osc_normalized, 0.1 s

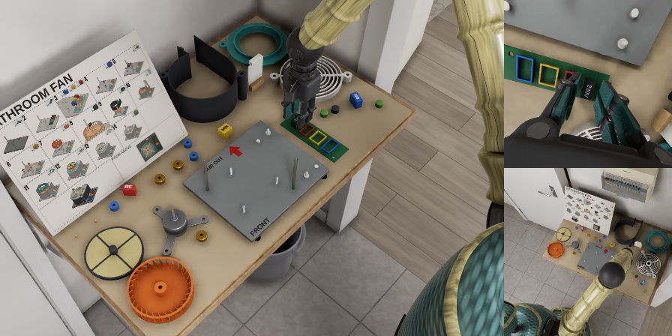R 624 -502 907, 1 1 -100, 97 -25 1, 34. Base. Camera 242 423 2008, 29 -52 -80, -87 -49 0

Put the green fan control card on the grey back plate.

[-0.001, 0.001, -0.019, 0.000, 0.000, 0.000, 0.41, 0.000, 0.000, 0.000]
